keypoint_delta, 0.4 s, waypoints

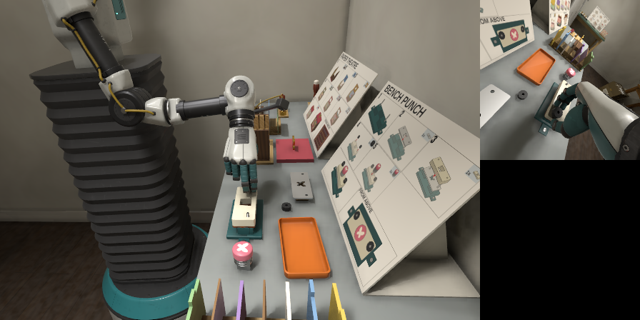R -1 390 608, 1 100 0, -6 1 -100, 26, tips 15 26 124, 24 67 125, 6 67 125, -10 40 66, -22 39 59. Base. Camera 460, -3 47 88, 100 7 0

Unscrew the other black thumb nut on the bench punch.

R502499501515501481483500516t500506500i500493500m501495500r500500500l500500500 B500500500
